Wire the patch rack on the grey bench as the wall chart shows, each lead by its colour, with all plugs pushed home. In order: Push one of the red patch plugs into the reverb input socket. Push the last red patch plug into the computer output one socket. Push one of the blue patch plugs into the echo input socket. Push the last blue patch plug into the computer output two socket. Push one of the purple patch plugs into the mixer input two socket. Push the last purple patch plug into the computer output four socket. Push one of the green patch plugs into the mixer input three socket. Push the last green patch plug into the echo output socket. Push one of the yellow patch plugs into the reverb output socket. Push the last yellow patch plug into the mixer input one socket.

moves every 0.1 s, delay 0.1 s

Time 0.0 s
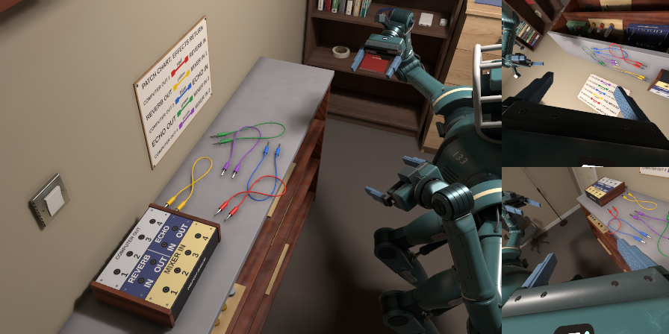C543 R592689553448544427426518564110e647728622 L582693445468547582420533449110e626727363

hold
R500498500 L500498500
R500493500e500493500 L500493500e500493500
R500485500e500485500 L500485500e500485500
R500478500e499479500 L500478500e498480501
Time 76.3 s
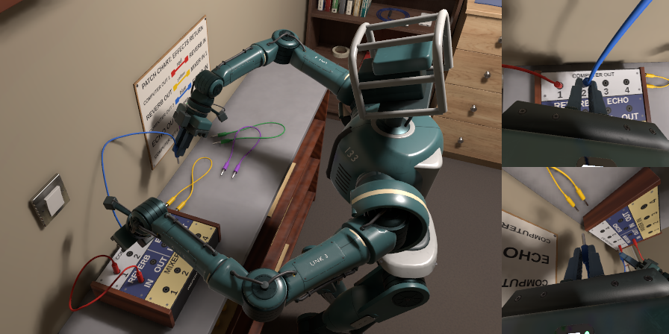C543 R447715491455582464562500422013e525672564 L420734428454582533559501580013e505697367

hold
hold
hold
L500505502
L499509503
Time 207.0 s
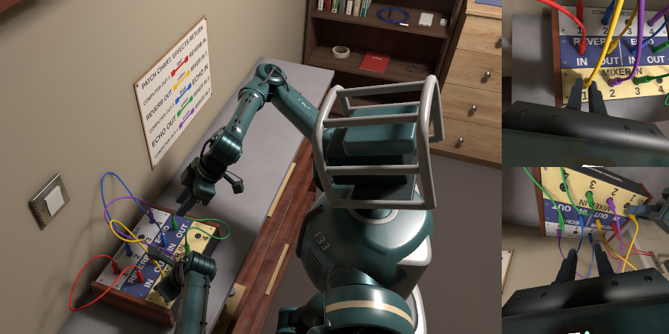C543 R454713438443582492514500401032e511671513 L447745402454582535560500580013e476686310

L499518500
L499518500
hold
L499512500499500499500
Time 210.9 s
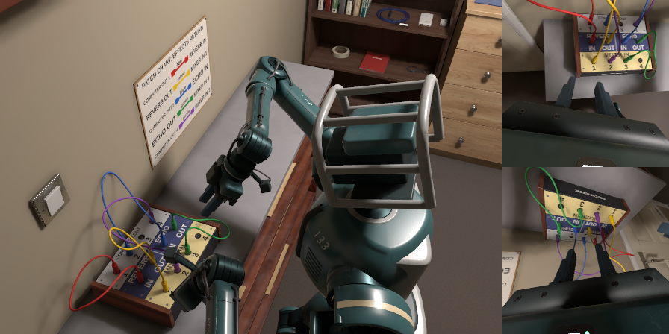C543 R471706431443582492514500401036e512664510 L463716379454582535560500580036e493673288

L509478462
L507482470
L505487477
L503493488
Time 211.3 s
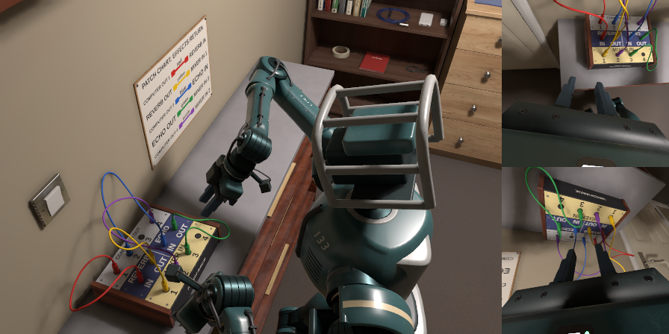C543 R471706431443582492514500401036e512664510 L467708364454582535560500580036e510676275

hold
hold
hold
hold
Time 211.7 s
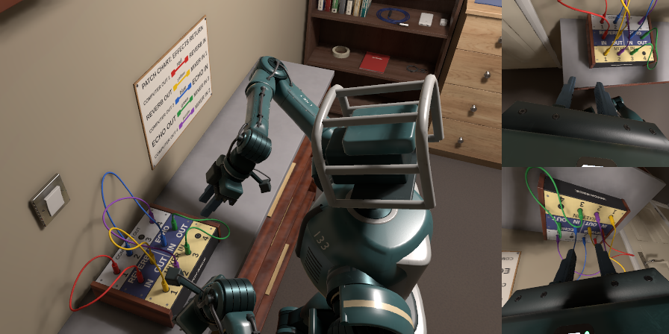C543 R470706431443582492514500401036e512664510 L467706363454582534560500580036e513677273

hold
hold
hold
hold
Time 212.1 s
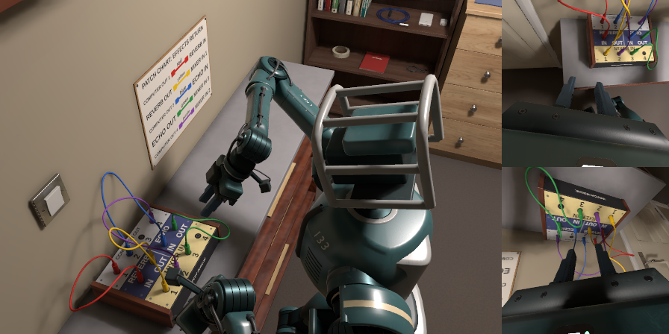C543 R470706431443582492514500401036e512664510 L467706362454582534560500580036e513677273

hold
hold
hold
hold
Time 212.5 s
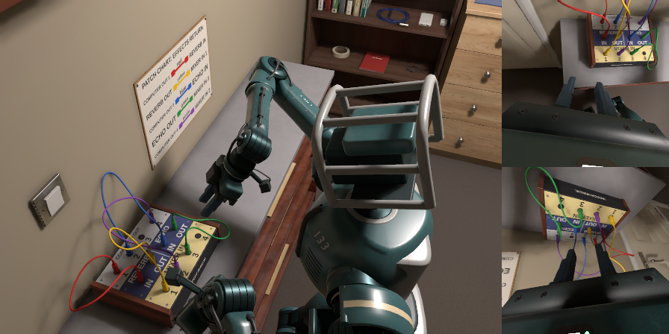C543 R470706431443582492514500401036e512664510 L467706362454582534560500580036e513677273

done
